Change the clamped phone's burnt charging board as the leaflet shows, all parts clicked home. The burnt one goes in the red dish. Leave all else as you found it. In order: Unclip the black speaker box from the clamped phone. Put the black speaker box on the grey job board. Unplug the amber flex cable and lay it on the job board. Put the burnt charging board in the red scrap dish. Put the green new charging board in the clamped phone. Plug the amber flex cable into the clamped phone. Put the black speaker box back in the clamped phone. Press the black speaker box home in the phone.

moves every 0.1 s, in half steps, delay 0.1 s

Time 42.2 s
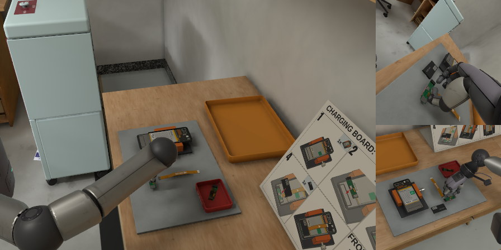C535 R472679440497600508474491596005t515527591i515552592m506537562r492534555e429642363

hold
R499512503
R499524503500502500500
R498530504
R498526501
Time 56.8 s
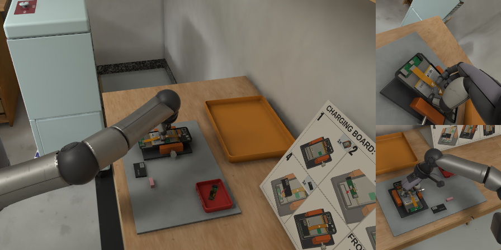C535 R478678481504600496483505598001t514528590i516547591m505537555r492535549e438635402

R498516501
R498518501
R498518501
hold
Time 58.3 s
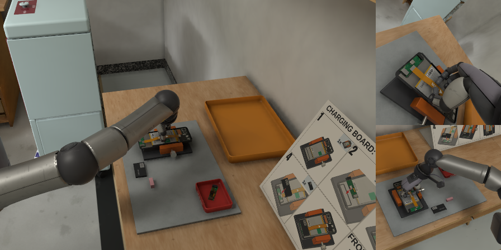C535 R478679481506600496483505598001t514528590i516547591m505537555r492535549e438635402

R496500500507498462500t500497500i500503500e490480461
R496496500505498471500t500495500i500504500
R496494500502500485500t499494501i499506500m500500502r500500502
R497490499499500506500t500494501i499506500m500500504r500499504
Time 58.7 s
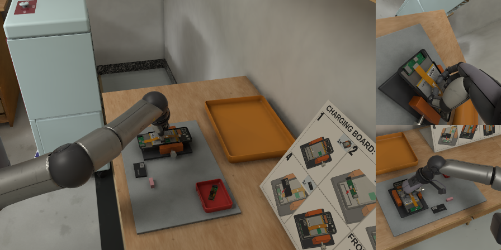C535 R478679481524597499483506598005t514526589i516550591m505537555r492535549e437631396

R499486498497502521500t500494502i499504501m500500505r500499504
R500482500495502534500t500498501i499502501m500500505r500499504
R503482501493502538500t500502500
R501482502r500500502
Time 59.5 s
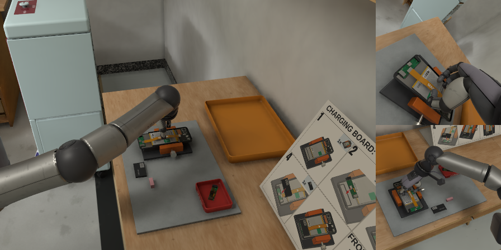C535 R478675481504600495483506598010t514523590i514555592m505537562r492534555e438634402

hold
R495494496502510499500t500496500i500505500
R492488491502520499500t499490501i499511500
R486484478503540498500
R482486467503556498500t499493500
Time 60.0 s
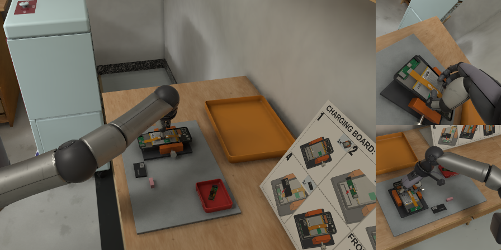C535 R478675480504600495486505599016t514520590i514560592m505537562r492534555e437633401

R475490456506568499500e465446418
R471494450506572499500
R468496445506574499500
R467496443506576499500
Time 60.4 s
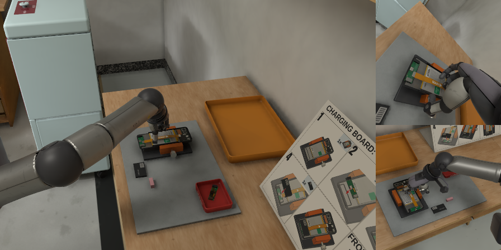C535 R475673474503600496519503598026t513513591i513566592m505537562r492534555e432625390

R467498443506576499500
R468498445506576499500e418416482
R468502445506576499500
R469506446504576500500
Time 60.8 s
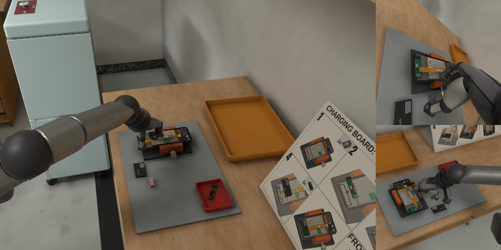C535 R470673466503600498556500583026t513513591i513566592m505537562r492534555e421612383

R471516450504576500500
R475524456506578499500
R483532468506578499500e416442597
R489534479506576499500
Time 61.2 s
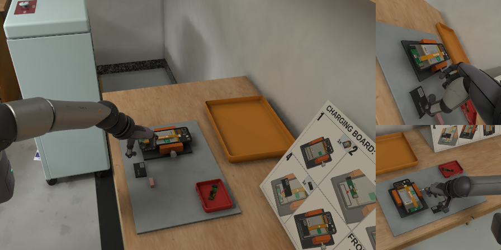C535 R465675458503600499585498553026t513513591i513566592m505537562r492534555e407599389

R495532489504560500500
R499526494503540498500
R499516498502522499500
hold
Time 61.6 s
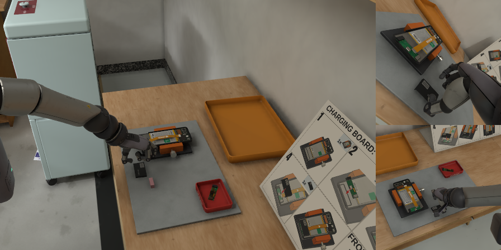C535 R464680455504600501598496521026t513513591i513566592m505537562r492534555e398594404

hold
hold
hold
R498512504500492500500
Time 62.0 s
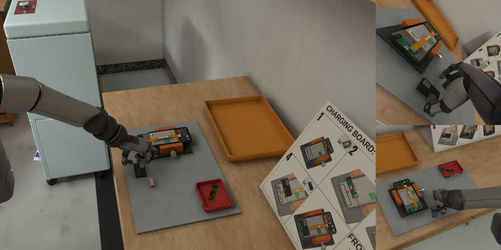C535 R464681455504600501598496517026t513513591i513566592m505537562r492534555e397594406

R495524503500486500500
R495530503500486500500
R497528502
R498520501
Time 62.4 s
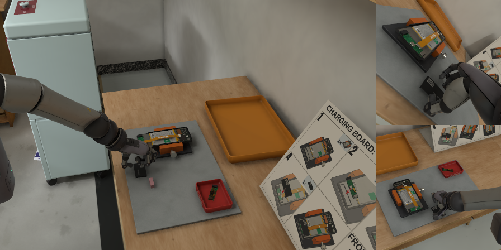C535 R463685455504600501597496523026t513513591i513566592m505537562r492534555e397594408

R498514501
hold
hold
hold
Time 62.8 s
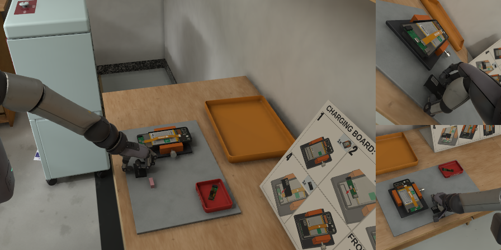C535 R463687455504600501597496524026t513513591i513566592m505537562r492534555e397594411

hold
Rt501504500i500496500
Rt501505500i500495500
Ri501495500
Ri501495500
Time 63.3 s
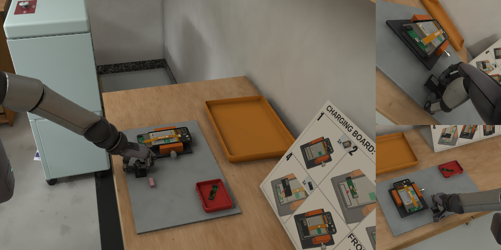C535 R463687455504600501597496524021t514516591i513563592m505537562r492534555e397594412

Ri501495500
Rt500501500i500495500
Rt500503500i500499500
Rt500500499i500499499
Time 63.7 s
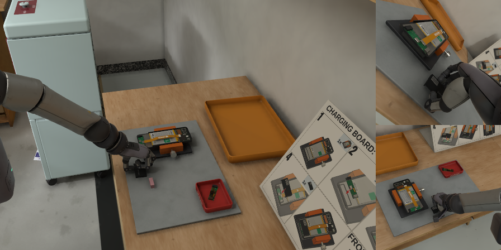C535 R463687455504600501597496524017t514518591i514558592m505537562r492534555e397594412

Rm500500499r500500499
Rt500500499i500497499m500500498r500500498
Rt500501500
Rm500500498
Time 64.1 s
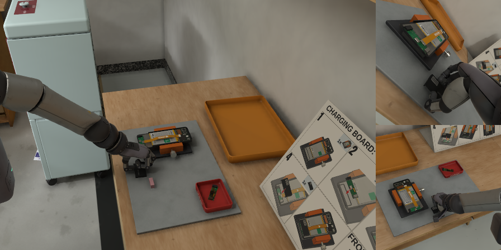C535 R463687455504600501597496524017t514518590i514558591m505537561r492534554e397594412

Rr500500499
R501498502
R501496502
R501494502
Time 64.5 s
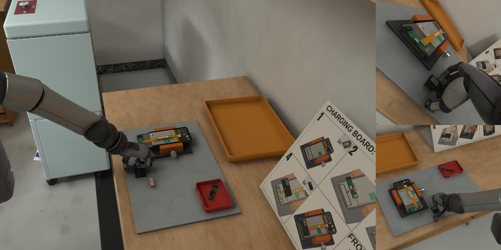C535 R463687455504600501597496524016t514518590i514558591m505537559r492534553e397594411

R498492501
R498488501
R498484501
hold
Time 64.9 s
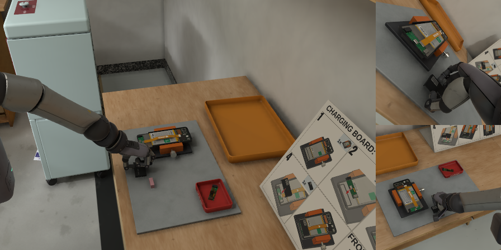C535 R463686455504600501597496524016t514518590i514558592m505537559r492534553e397594410

hold
hold
hold
R499478503
R499460506498498501500
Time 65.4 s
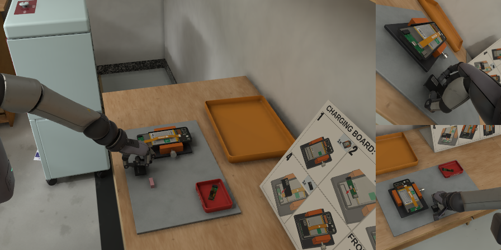C535 R463685455504600501597496524016t514518590i514558592m505537559r492534553e397594409

R499440524497498499500
R500436545496496500500
R500448573496496500500e525510506
R500468594494496501500e532516537
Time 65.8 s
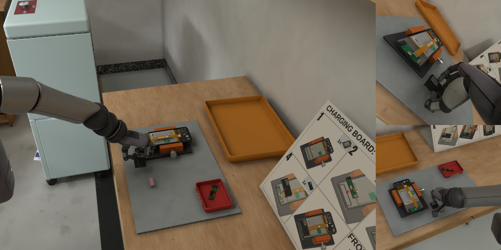C535 R463677458504600500597496525016t514518590i514558592m505537559r492534553e398594403

R501488603494496501500
R499502604
R499516585498496501500
R497526560
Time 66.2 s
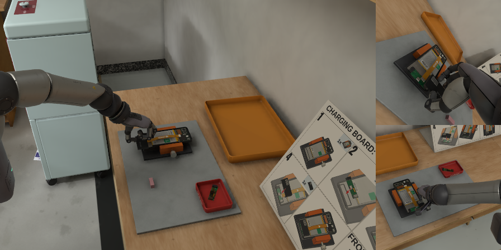C535 R464674473503600497596497527016t514518590i514558592m505537559r492534553e403597411

R498524534500498500500
hold
hold
hold
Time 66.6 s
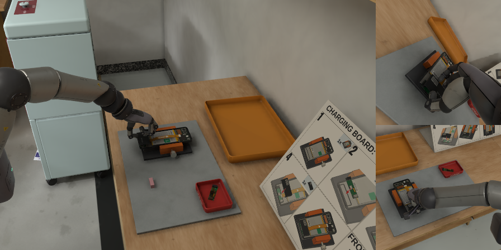C535 R464677480503600497596498528016t514518590i514558592m505537559r492534553e405599418

hold
R501502502
R504506502499502498500
R504508502
R501508502
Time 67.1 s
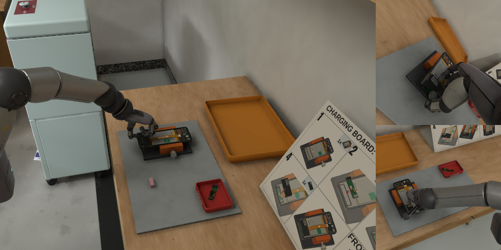C535 R464678480503600497596498528016t514518590i514558592m505537559r492534553e405599418

R500506500500502500500
R500506500
hold
hold
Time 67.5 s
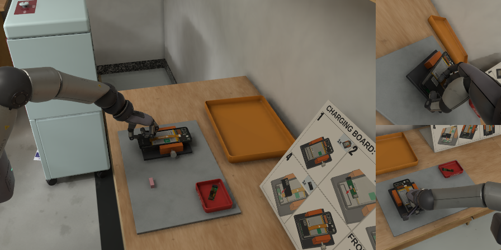C535 R464679481504600496596497527016t514518590i514557591m505537559r492534553e405600419

hold
R500498500i500499500
R500496500i500499500
Rt500498500i500502500
Rt500497500i500503500
R498496501t499495501i499505500
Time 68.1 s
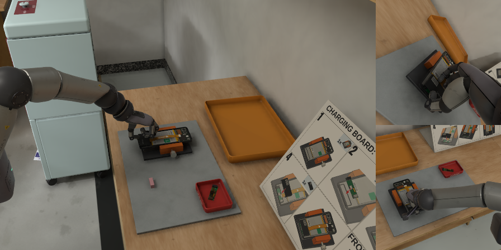C535 R464679481504600496596497526016t514518590i514558592m505537559r492534553e405600419

R498496501t498494500i499507500m500500501r500500501
R498494501t499497500m500500502r500500502
R498492501
R496492498m500500502
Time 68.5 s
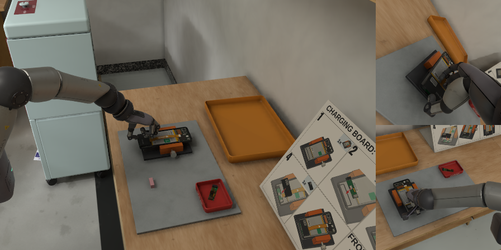C535 R464678481504600497596497526026t513512591i513565592m505537560r492534554e405600419

R492490495r500500501
R484494489
R478496483
R474502481
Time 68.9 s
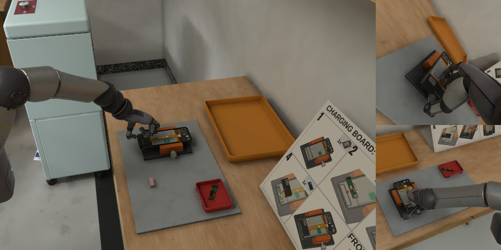C535 R464677480504600497596497526026t513512591i513566591m505537562r492534555e404599418

R474506481
R483508487
R490510492
R496512498e503502501
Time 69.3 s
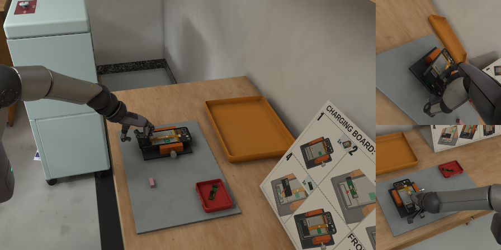C535 R460678477504600497596497527026t513512591i513566591m505537562r492534555e400597417

R497516499
R498518501
R498522501
R498522501
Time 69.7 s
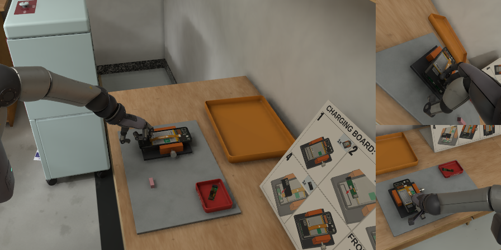C535 R459679477504600497596497526026t513512591i513566590m505537562r492534555e400597417

R498524501
Ri499501503
R497518502i499501504
R496512500i499501505
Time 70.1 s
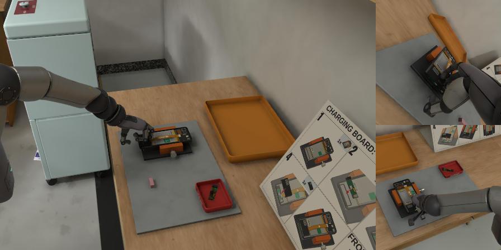C535 R460680477505600498596495526026t513512591i514566588m505537562r492534555e400597418

R497504502
R497498502i499501505
R498492501
R498482501
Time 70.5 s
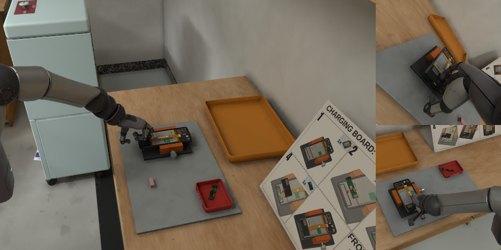C535 R459679477505600497596496526026t513512591i513566591m505537562r492534555e400597418

R500476500i500501502
R500476500
Ri500499498
hold
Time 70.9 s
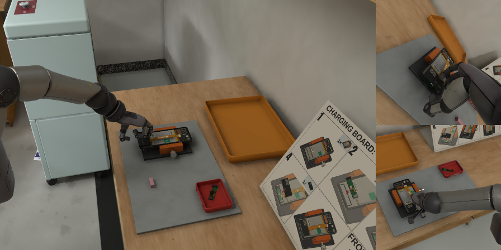C535 R459676477504600497596497526027t513512591i513567594m505537562r492534555e400597416

hold
Ri500500499
hold
R498494501t500496501i500504500
R497468499t500491507i500512510
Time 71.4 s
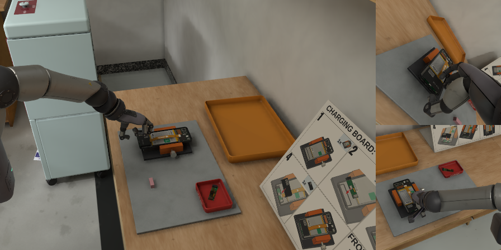C535 R459675477504600497596497526026t513512591i513566592m505537562r492534555e400596415

R493434497t500488512i500518513
R486404492t499482511i500519509e490486450
R477390486t500486507i500511503e493488436
R472396485t501491502e501494433
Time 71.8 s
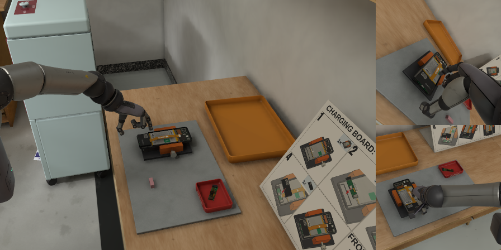C535 R458666476504600497596497526053t513496603i513587604m505537562r492534555e399595411

R474412485t500496500e506498442
R482442490e507502462
R490468495
hold
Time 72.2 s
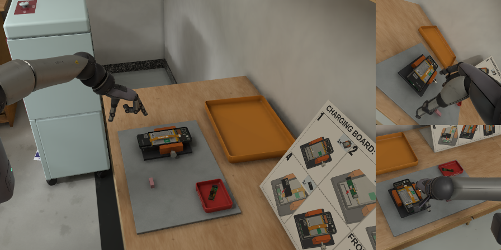C535 R455653474504600497596497526060t513490603i513589604m505537562r492534555e399594402

hold
hold
hold
hold
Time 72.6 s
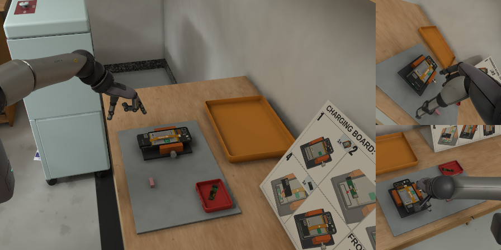C535 R454652474504600497596497526060t513490603i513589604m505537562r492534555e399594401

hold
hold
hold
hold
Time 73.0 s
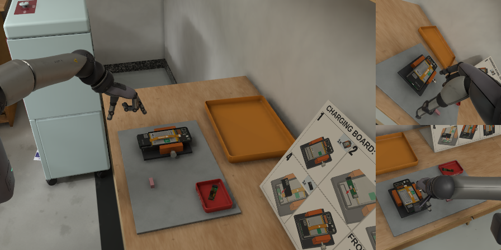C535 R454652474504600497596497526060t513490603i513589604m505537562r492534555e399594401

hold
hold
hold
hold
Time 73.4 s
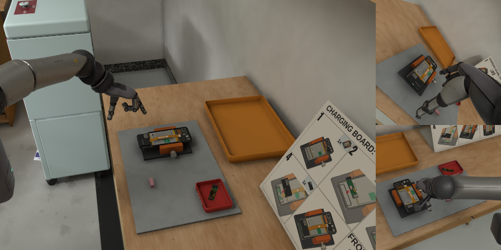C535 R454652474504600497596497526060t513490603i513589604m505537562r492534555e399594401

done
